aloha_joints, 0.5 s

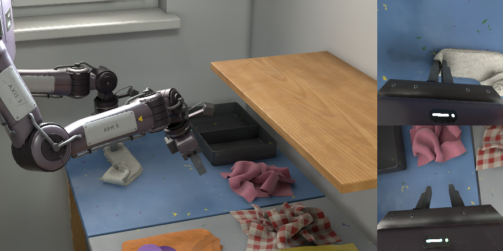R joints 22 8 -40 79 -24 -63 60, 559 11 87, 43 16 -89, 10 -99 -13, 38. L joints -19 -9 16 105 1 -80 -2, 355 288 16, 10 -2 -100, 29 -96 5, 5. Torso joints 844. Base. Camera 299 -1371 845, 15 90 -42, 99 -16 1
[-0.327, -0.152, 0.272, 1.836, 0.025, -1.393, -0.035, 0.05, 0.388, 0.132, -0.696, 1.373, -0.415, -1.101, 1.054, 0.35, 0.844, 0.000, 0.000, 0.000]

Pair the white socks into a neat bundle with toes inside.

[-0.346, -0.127, 0.209, 1.940, 0.053, -1.484, 0.004, 0.06, 0.554, 0.208, -0.704, 1.150, -0.411, -0.848, 0.866, 0.35, 0.844, 0.000, 0.000, 0.000]
